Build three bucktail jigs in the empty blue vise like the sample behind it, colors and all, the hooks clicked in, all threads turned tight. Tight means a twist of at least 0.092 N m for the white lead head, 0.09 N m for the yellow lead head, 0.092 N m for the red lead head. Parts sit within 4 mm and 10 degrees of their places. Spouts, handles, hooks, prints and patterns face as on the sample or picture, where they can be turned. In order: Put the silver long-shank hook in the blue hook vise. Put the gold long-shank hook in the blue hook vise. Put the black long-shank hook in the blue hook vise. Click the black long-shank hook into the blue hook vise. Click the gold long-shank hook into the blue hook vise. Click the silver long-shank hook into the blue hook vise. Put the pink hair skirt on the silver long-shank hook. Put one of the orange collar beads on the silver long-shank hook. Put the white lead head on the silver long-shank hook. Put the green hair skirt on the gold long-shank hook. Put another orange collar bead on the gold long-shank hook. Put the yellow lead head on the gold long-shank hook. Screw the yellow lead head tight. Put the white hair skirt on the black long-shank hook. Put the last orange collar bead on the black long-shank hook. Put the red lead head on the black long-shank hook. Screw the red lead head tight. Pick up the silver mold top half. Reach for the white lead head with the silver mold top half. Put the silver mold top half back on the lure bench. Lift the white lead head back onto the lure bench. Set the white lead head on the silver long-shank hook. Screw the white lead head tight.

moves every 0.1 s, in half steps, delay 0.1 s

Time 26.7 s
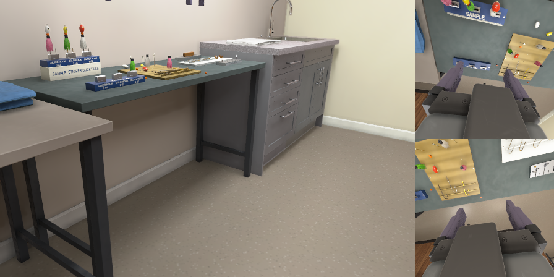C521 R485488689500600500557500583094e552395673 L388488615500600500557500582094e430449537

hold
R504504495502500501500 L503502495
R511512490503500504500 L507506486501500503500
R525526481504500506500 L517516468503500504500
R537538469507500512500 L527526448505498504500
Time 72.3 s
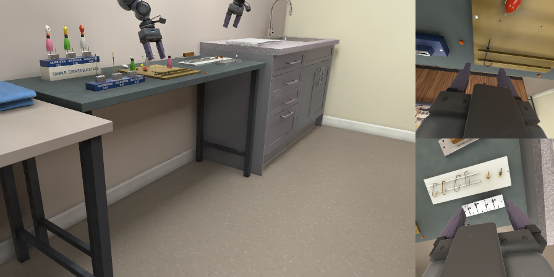C521 R535515776473594521561500579094e599387770 L445548632532591474562500578062e424450586

hold
hold
hold
L502508498502498500460
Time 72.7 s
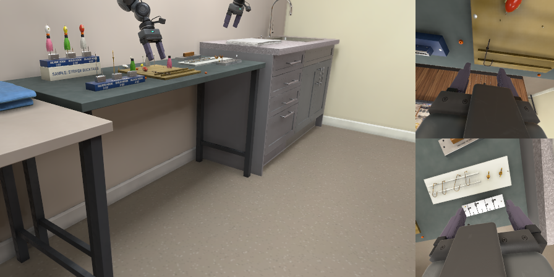C521 R535515776473594521561500579094e599387770 L445548632533590473562500578062e424450587

L507520495502498500460e498498500
L512530490500500500460e497498505
L515538489e503504507
L517542489
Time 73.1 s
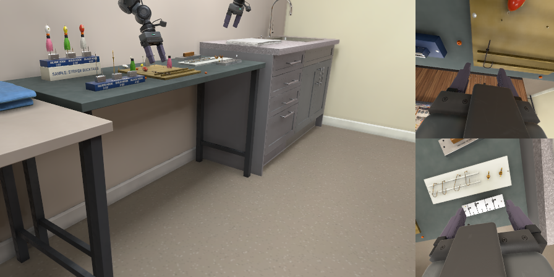C521 R535515776473594521561500579094e599387770 L447552631533591474562500578062e424450587

L515540489500500500466
L510532492
L508526494
L505522495
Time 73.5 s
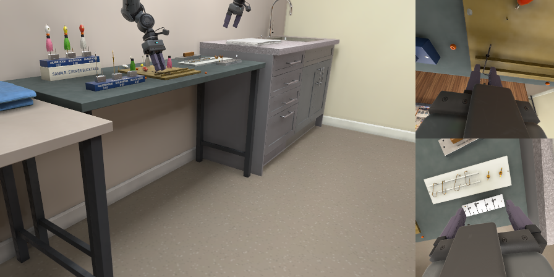C521 R535515776473594521561500579094e599387770 L450560629534591474562500578022e426452589

L504516499
L502508500
hold
hold
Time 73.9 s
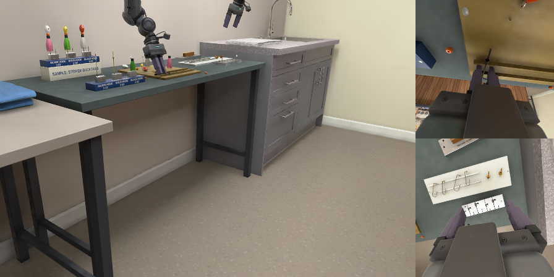C521 R535515776473594521561500579094e599387770 L451564628534591474562500578015e428453590

L500500500500498500484
hold
hold
hold
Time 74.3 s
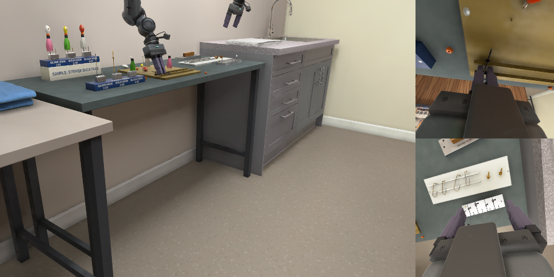C521 R535515776473594521561500579094e599387770 L451564628534591474561500579003e428453590

hold
hold
L500486500
L498474500502500502500
L495466497506500510500
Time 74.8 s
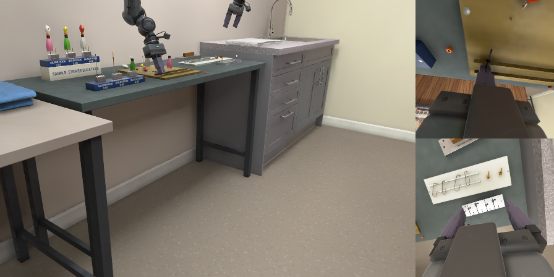C521 R535515776473594521561500579094e599387770 L451563628534591474561499579001e427453589

L492464492513500517500
L485466484517500524500
L480472479520500529500
L477476476522498531500
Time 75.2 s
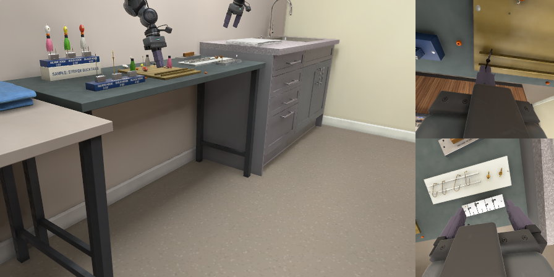C521 R535515776473594521561500579094e599387770 L449555626522596482562500579001e426448577

L475478474522498531500
L476478472522500530500
L476480472522500530500
L474482472522498531500
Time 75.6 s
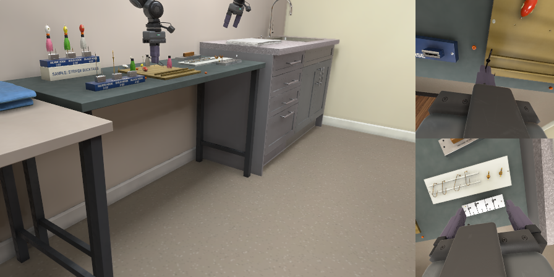C521 R535515776473594521561500579094e599387770 L443550621499600498561502579001e425437559

L472482471524498532500
L472482469524500532500
L471484467522500531500
L470486469524500532500
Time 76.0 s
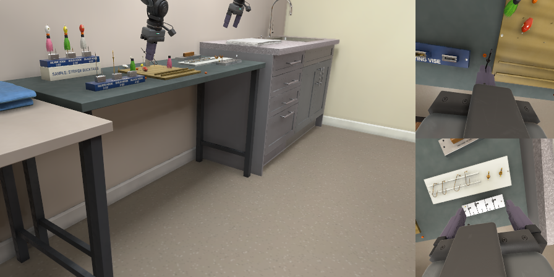C521 R535515776473594521561500579094e599387770 L438546614476596514559503581001e427428549

L470486469524500532500
L471486467524500532500e520510492
L472486469524500532500
L472486469524500532500
